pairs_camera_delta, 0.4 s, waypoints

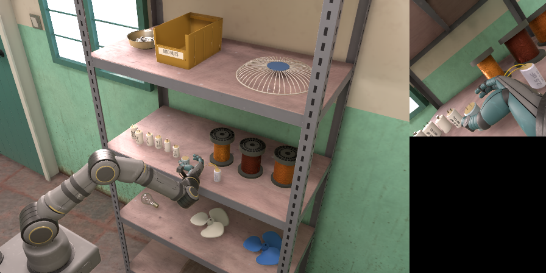R -66 92 1448, -52 -40 76, 86 -28 43, 52, tips 13 7 104, 18 72 105, 3 72 105. Camera 937, 0 -83 -55

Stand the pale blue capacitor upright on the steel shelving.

position x=+5 y=-16 z=-22 rotation rx=+0.0 ry=-6.8 rz=-4.5 grip=-1 thumb thumb_x=+0 thumb_y=+0 thumb_z=+0 index index_x=+0 index_y=+0 index_z=+0 middle middle_x=+0 middle_y=+0 middle_z=+0
